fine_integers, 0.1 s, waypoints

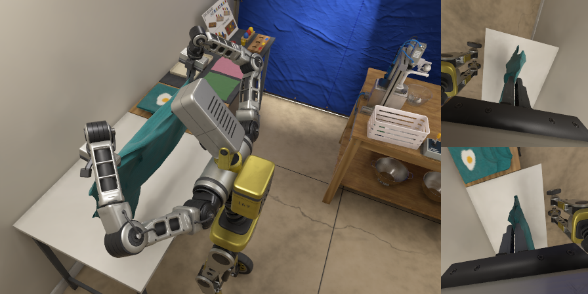R 352 -298 558, 20 0 -98, -98 1 -20, 4. L 355 290 557, 21 0 -98, 98 -1 21, 5. Base. Camera -221 738 1385, 25 -64 -73, -91 -41 4
35175,-29809,55758,-21075,21201,-2141,437,35540,29006,55719,21221,20983,2202,462,0,0,0

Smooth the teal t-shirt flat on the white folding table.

35103,-29834,55765,-21056,21179,-2185,0,35450,29047,55773,21199,20963,2247,0,-7966,1,-39
